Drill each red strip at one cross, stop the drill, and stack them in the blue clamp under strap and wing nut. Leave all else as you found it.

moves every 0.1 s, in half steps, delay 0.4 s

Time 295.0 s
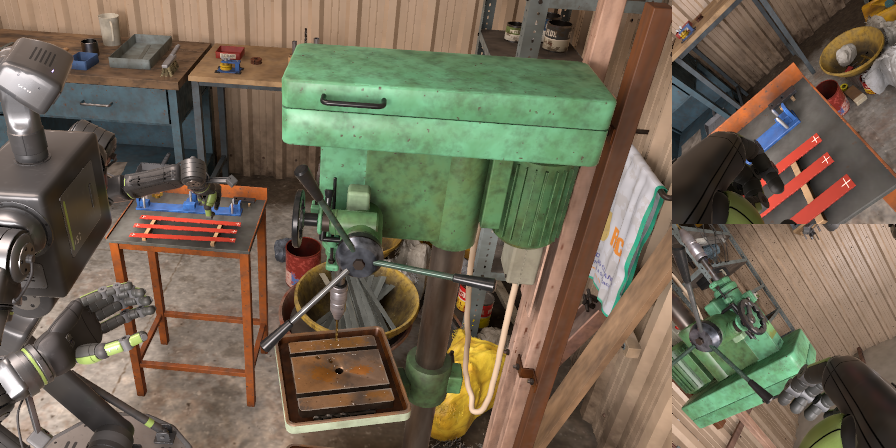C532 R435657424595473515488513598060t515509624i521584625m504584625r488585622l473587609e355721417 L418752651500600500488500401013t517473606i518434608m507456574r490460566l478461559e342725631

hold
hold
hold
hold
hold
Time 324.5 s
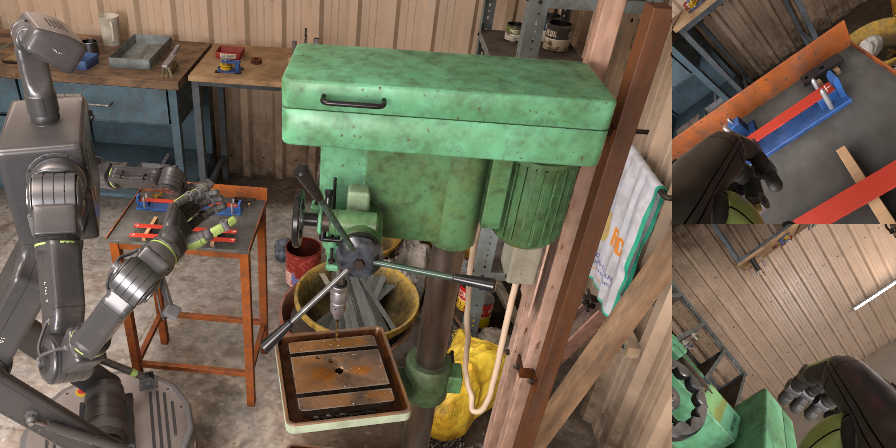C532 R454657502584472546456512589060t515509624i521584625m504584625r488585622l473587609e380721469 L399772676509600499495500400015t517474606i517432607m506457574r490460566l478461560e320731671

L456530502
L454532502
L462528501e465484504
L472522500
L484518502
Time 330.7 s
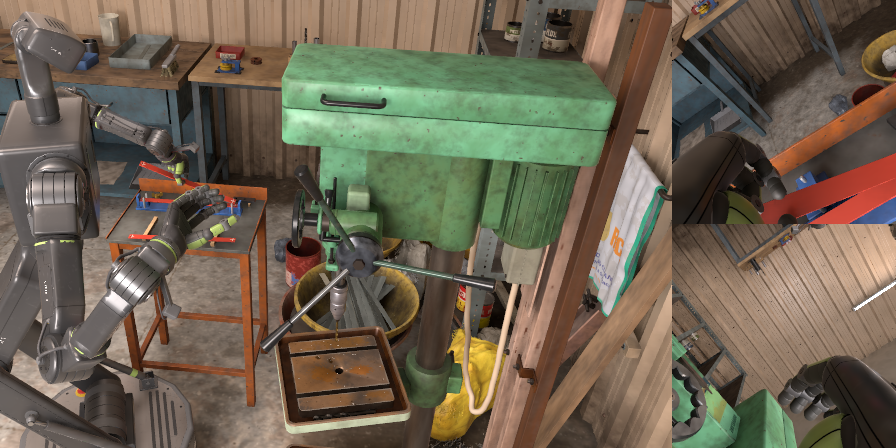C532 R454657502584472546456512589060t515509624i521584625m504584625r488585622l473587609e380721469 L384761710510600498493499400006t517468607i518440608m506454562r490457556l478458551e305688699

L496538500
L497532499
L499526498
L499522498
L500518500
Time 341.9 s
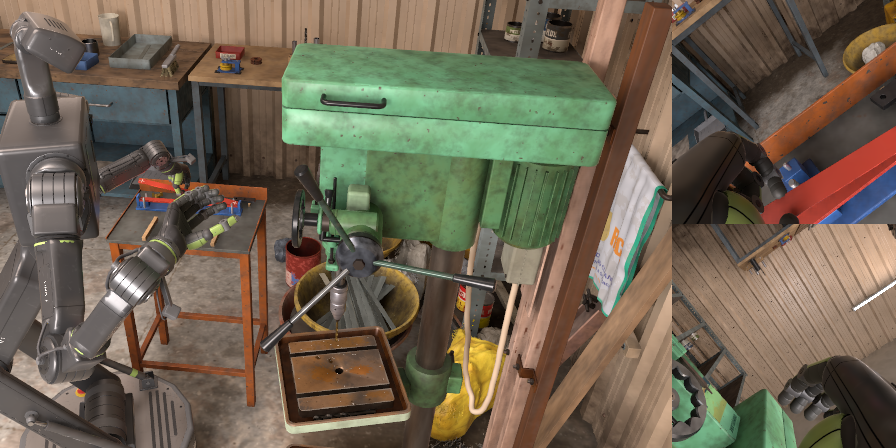C532 R454657502584472546456512589060t515509624i521584625m504584625r488585622l473587609e380721469 L383770711510600498484500401006t519469607i519440608m507455563r490457556l478458551e311739647

L500514500
hold
L500502500t499496498i500503499
Lt500499499i500502499
Lt500501500i500499500
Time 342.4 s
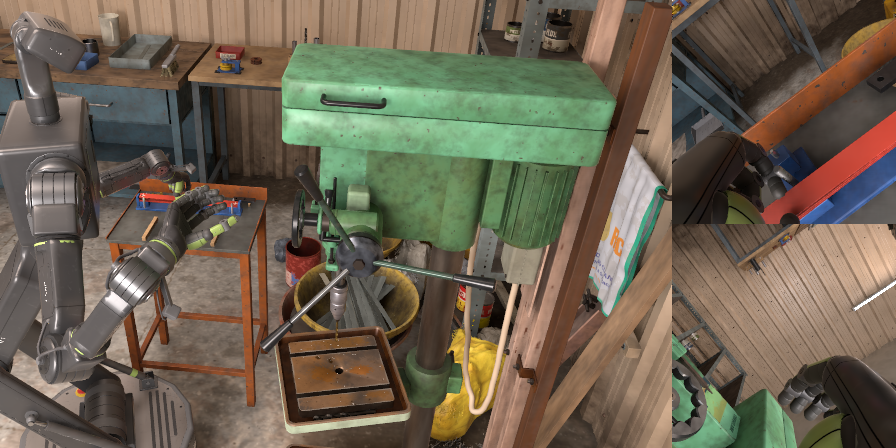C532 R454657502584472546456512589060t515509624i521584625m504584625r488585622l473587609e380721469 L383778711510600498484500401006t519469607i519440608m507455563r490457556l478458551e310739646

Lt500504501i500498500
Lt500506501i500496500
Lt500504500
Li500496500m500500501r500501501l500500501
Lt499499499m500501505r500502504
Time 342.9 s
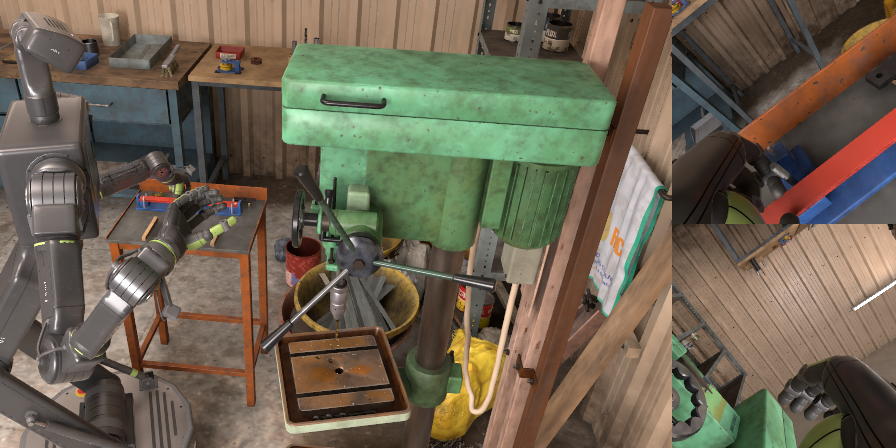C532 R454657502584472546456512589060t515509624i521584625m504584625r488585622l473587609e380721469 L383779710510600498484500401007t519469607i518438608m507455563r490457556l478458551e310739646

Ll500501501
Li499500500m500501504r500500502l500500501
Lr500500501l500500501
Lm500500502r500500502l500500502
Lt499500500m500500503r500501504l501503503
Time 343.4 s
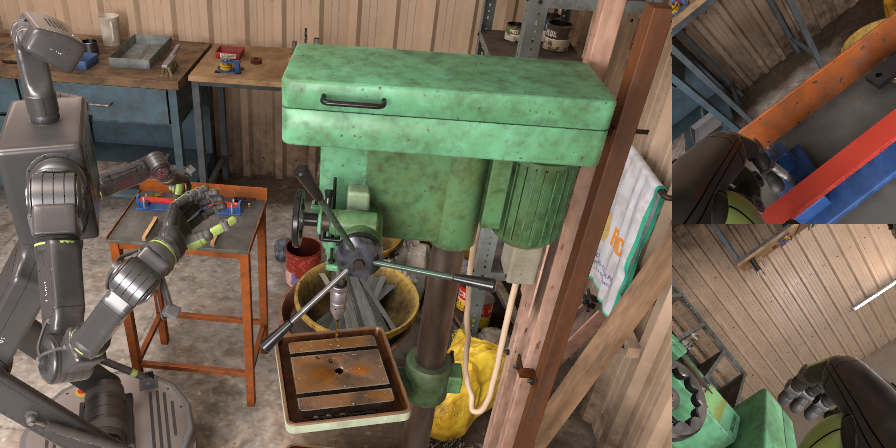C532 R454657502584472546456512589060t515509624i521584625m504584625r488585622l473587609e380721469 L383779710510600498484500401014t519474607i518433608m507455564r490458557l478458552e310739646

L501496502m500500504r500501505l501502503
L501478502m500500504r500501503l500500503
L501458502r500500502l500499503
L501444502498502501500m500500502l500500502
L505442502498504501500t499506500i499494500r500500501l501501502
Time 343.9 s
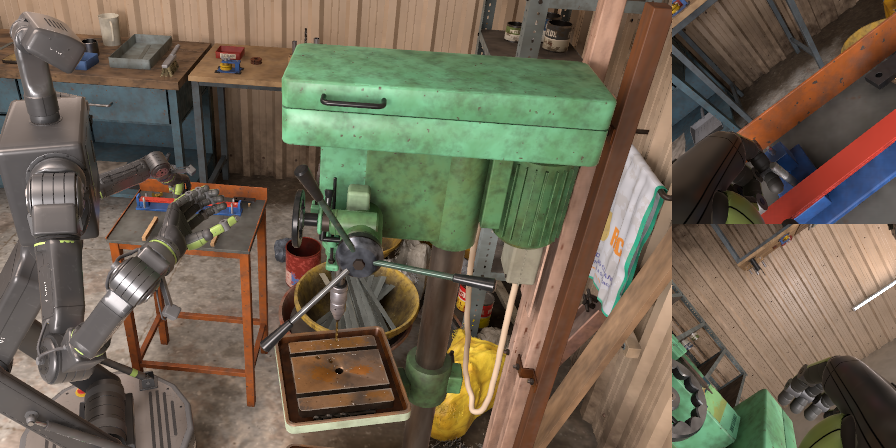C532 R454657502584472546456512589060t515509624i521584625m504584625r488585622l473587609e380721469 L383779710510600498484500401013t518473607i517433608m507456570r490459562l478461555e310739646

L517454504498514505500t498514505i498483507r500500501
L529472508496526508500t498518514i498475517
L544484514495538510500t499524517i499474516
L553490516494548513500t501522511
L565490520496558512500
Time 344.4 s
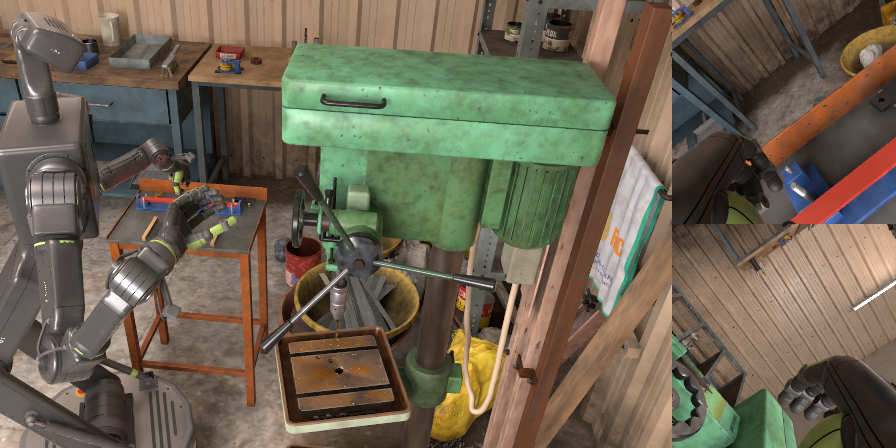C532 R454657502584472546456512589060t515509624i521584625m504584625r488585622l473587609e380721469 L384767711509600497481499402018t517476607i517430608m507456574r490460565l479461559e311738649

L573490519498566511500t499505500i500497500
L577492518502570510500t498503500
L580494519506570504500
L580500519509570501500
L577504518512570498500
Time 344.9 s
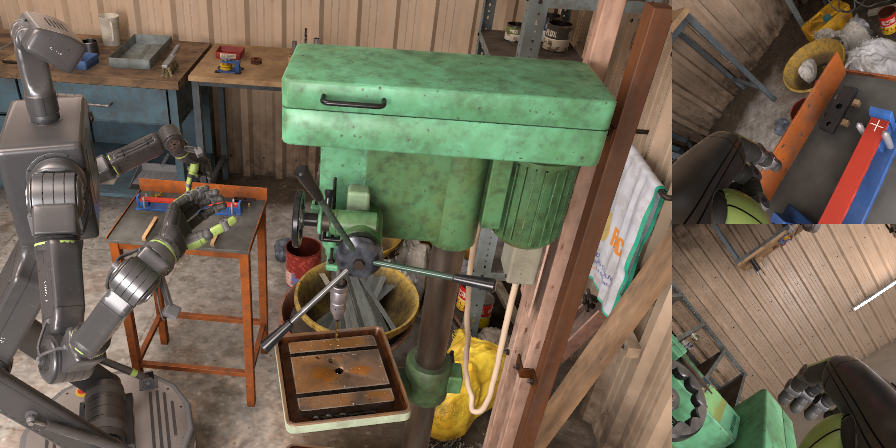C532 R454657502584472546456512589060t515509624i521584625m504584625r488585622l473587609e380721469 L398763714495600493441491420064t517507624i515400625m507456574r490460566l479461559e317733666

L570506516512562493500
L562506513514554491500
L550506509514544491500
L541506508512536491500
L528506507509526495500
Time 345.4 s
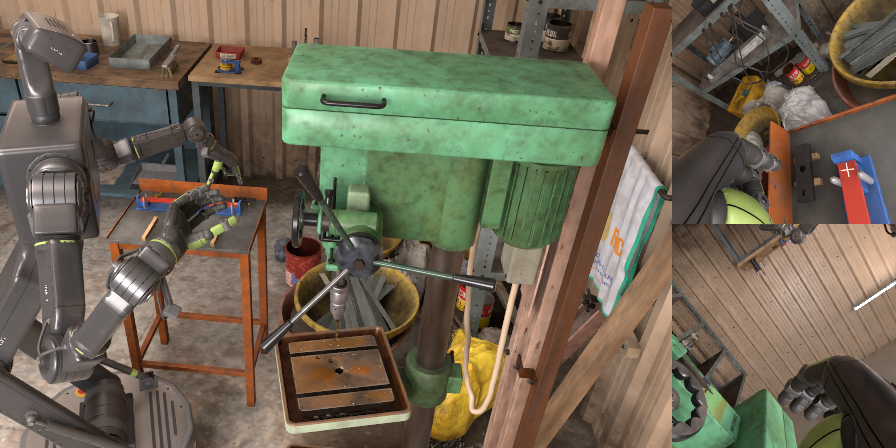C532 R454657502585472546456512589060t515509624i521584625m504584625r488585622l473587609e380721469 L421763720492599508403494477066t515509624i515400625m507456574r490460566l479461559e332722684

L518504504505518496500
L509500501503508497500
hold
hold
hold
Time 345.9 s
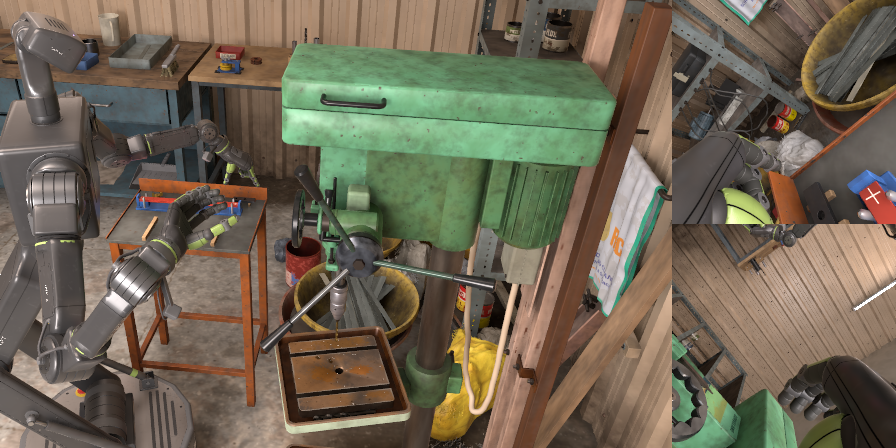C532 R454657502585472546456512589060t515509624i521584625m504584625r488585622l473587609e380721469 L431765722501598518400500506066t515509624i515400625m507456574r490460566l479461559e339720686

hold
hold
hold
L499498498
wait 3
L498514494
L496530491
L498538494
L499538498
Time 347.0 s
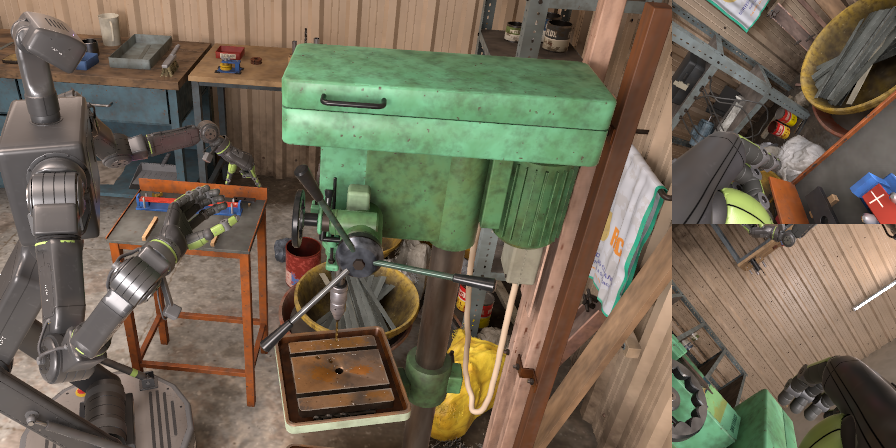C532 R454657502585472546456512589060t515509624i521584625m504584625r488585622l473587609e380721469 L432765722502598519400501508066t515509624i515400625m507456574r490460566l479461559e340720686

L499532503
L498524507
L500518511
L500516511
L501516508
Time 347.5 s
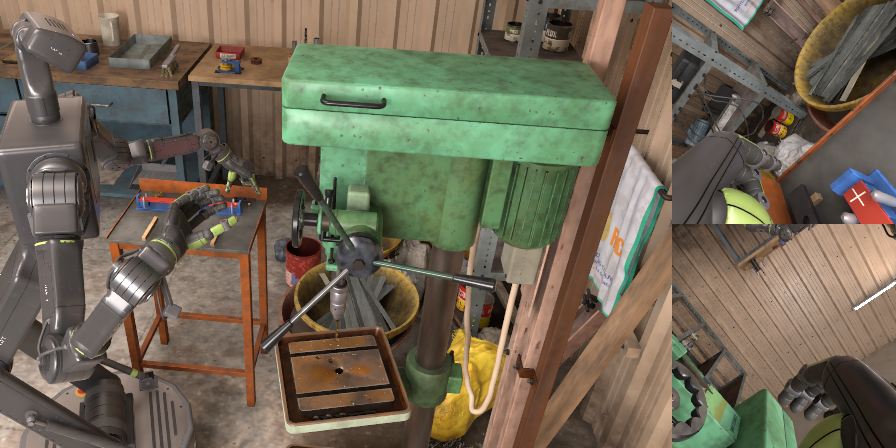C532 R454657502585472546456512589060t515509624i521584625m504584625r488585622l473587609e380721469 L432772721502598519400501508066t515509624i515400625m507456574r490460566l479461559e340722683

L500516504
L497516503
L498516501
hold
hold
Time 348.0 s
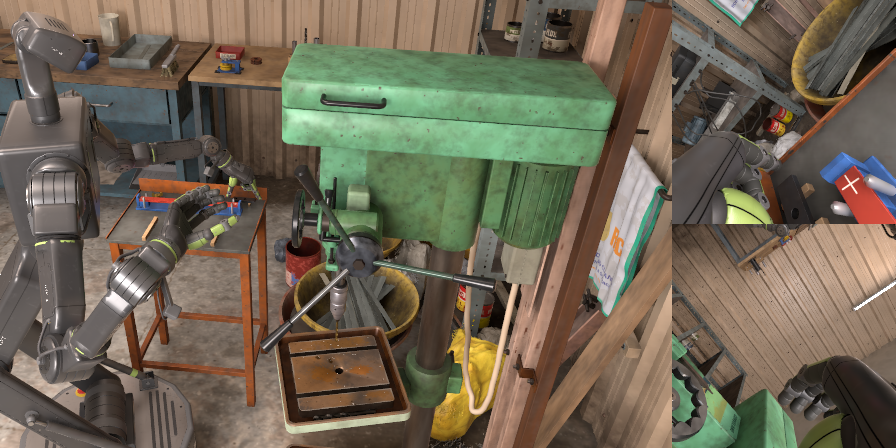C532 R454657502585472546456512589060t515509624i521584625m504584625r488585622l473587609e380721469 L432779723502598519400501508066t515509624i515400625m507456574r490460566l479461559e343723682

L498498501
Lt500488500i500510500
hold
Lt500491499i500509498
Lt500502500i500498500
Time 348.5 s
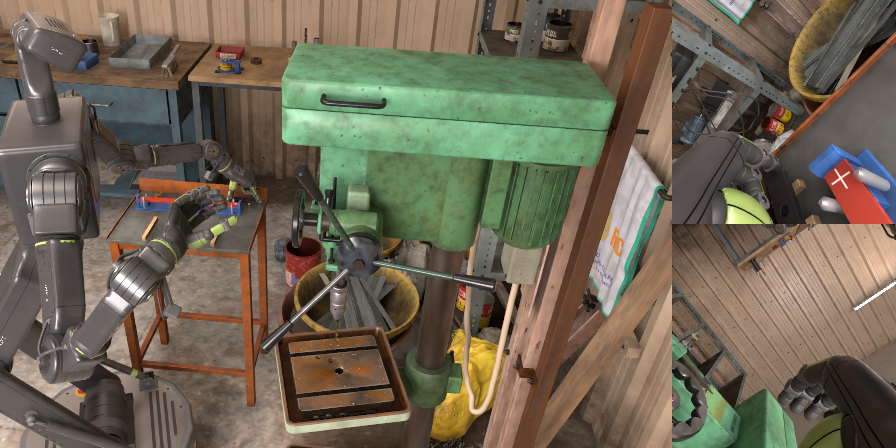C532 R454657502585472546456512589060t515509624i521584625m504584625r488585622l473587609e380721469 L432782724502598519400501508066t515509624i515400625m507456574r490460566l479461559e343723682

Lt500496501i500504501m500500499r500500499
Lt500488501i500511501m500500497r500500497l500500498
Lt501479500i501520500l501500497
Lm500500497r500500497
Lm500500497r500500497l501499497
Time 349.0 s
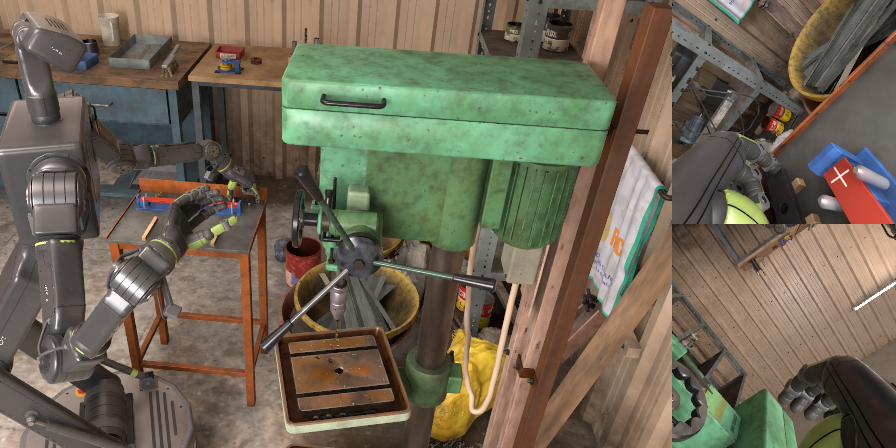C532 R454657502585472546456512589060t515509624i521584625m504584625r488585622l473587609e380721469 L432782724502598519400501508053t515500624i515407625m507456574r490460566l479461559e343723682

Li501519499m500500497r500500497
Lm500500497r500500497l500500498
Lm500500497r500500497l500500498
hold
Li501518500m500500497r500499498l500499498
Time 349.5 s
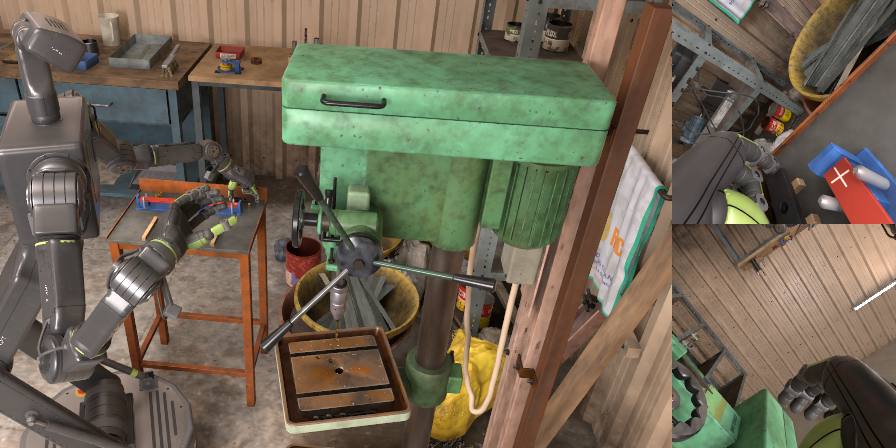C532 R454657502585472546456512589060t515509624i521584625m504584625r488585622l473587609e380721469 L432782724502598519400501508049t515497625i515410626m507456569r490460561l479460555e343723682

hold
L499492498
L499482498t499481500m500499498r499499499l500499499
L499470496
L497460493
L496444491r500499499
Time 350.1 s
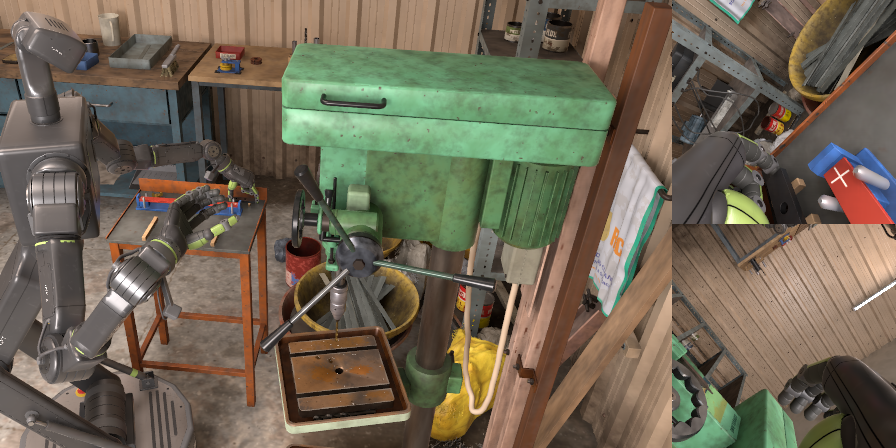C532 R454657502585472546456512589060t515509624i521584625m504584625r488585622l473587609e380721469 L432782724502598519400501508049t516497625i515410625m507456565r491459558l479460552e343723682

L498428490
L494426489501506502500
L482438492501518508500
L468458495501532515500
L457474495503542520500
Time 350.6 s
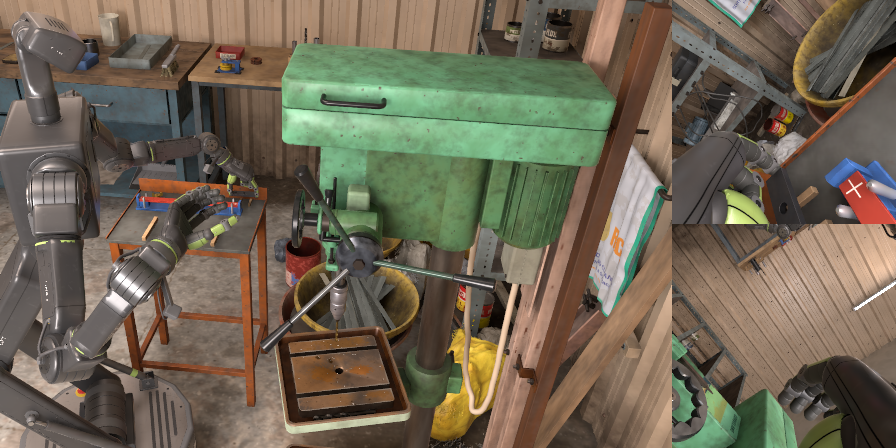C532 R454657502585472546456512589060t515509624i521584625m504584625r488585622l473587609e380721469 L432773722502598519400501508050t514497625i515410625m507455563r490458557l478459551e340722684

L448486492502554523500
L437488492500564522500
L429490492498570518500t501481500r500499499
L424494492494574513500
L423500493490574508500
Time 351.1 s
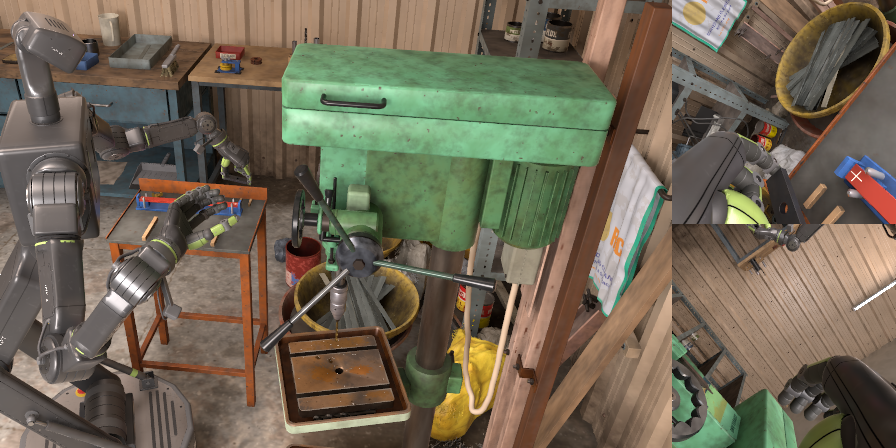C532 R454657502585472546456512589060t515509624i521584625m504584625r488585622l473587609e380721469 L425760720497598522405491529050t514497625i515410625m507455563r490458556l478459551e337715690

L421504493485574501500
L425506494483570496500
L430508496481562490500
L441510496482550487500
L450510497485538489500
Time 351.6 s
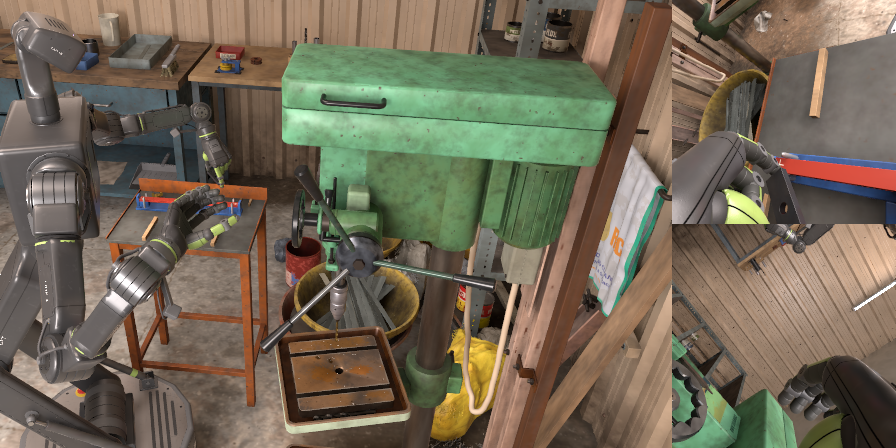C532 R454657502584472546456512589060t515509624i521584625m504584625r488585622l473587609e380721469 L405759718499598521451481585050t514497625i515410625m507455563r490457556l478459551e330705697

L461506498488530490500
L474504499493522492500
L485502499496512495500t502481500
L493500498497504499500
hold
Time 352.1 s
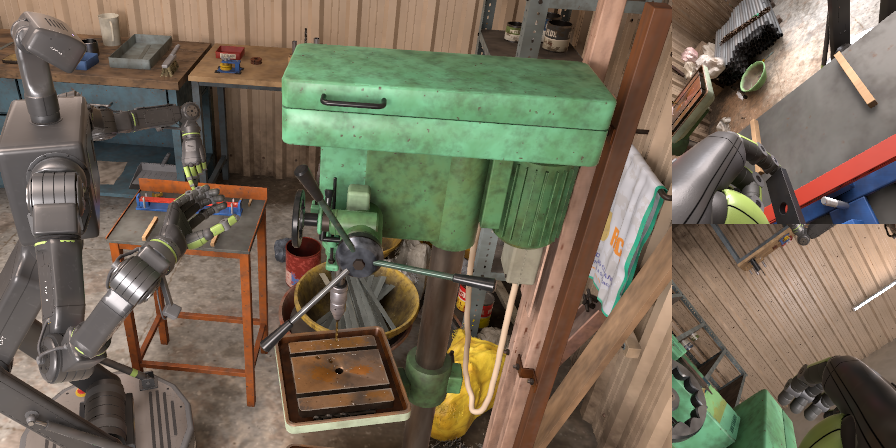C532 R454657502584472546456512589060t515509624i521584625m504584625r488585622l473587609e380721469 L390761717515599504493497600050t514497625i515410625m507455563r490457556l478459551e327704697

hold
L501512497500502500500
L502528495
L502530495500502500500
L503522497
